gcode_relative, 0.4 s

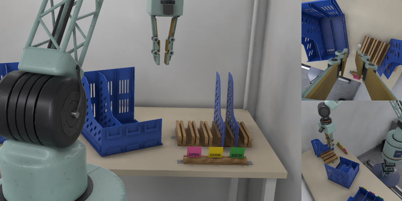R 250 -792 320, 1 1 -100, -69 -73 -2, 24. Base. Camera -585 537 693, 52 -79 -33, -83 -56 3

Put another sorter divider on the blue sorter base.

G91 G1 X-68.7 Y-62.0 Z-2.5 A-0.1 B0.1 C-4.5 S24.0
